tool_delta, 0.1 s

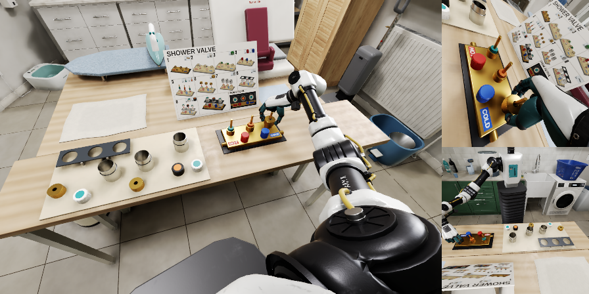R 225 568 614, 0 100 -1, -86 0 51, 42, tips 16 17 124, 24 75 126, 6 74 125, -10 40 66, -22 39 60. Base. Camera 630, 1 78 63, 100 -2 0

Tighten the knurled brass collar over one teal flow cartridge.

R500499500500500540481t502532491i498485496m500487495r500500497l501500498
